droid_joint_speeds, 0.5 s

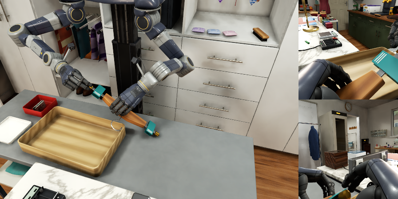R joints 41 75 -102 101 42 -1 72, 480 78 218, -3 82 -57, 79 37 49, 25, tips 15 27 124, 24 67 125, 6 67 125, -10 41 66, -21 39 59. L joints 80 44 -75 103 79 -62 8, 484 200 143, 2 -63 -77, -98 15 -14, 40, tips 15 -19 124, 21 -73 126, 4 -74 125, -12 -73 122, -27 -69 109. Torso joints 626. Base. Camera 1142 561 743, -75 -24 -61, -31 95 0

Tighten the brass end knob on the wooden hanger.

[-0.43, 0.24, -0.25, -0.97, -0.80, 1.82, -0.53, 0.73, 0.000, 0.000, 0.000, 0.000, 0.000, 0.000, 0.000, 0.000, 0.000, 0.000, 0.000, 0.000, 0.000, 0.000, 0.000, 0.00, 0.00, 0.00, 0.00, 0.00, 0.00, 0.00, 0.74, 0.000, 0.000, 0.000, 0.000, 0.000, 0.000, 0.000, 0.000, 0.000, 0.000, 0.000, 0.000, 0.000, 0.000, 0.000, 0.000, 0.000, 0.000, 0.000]
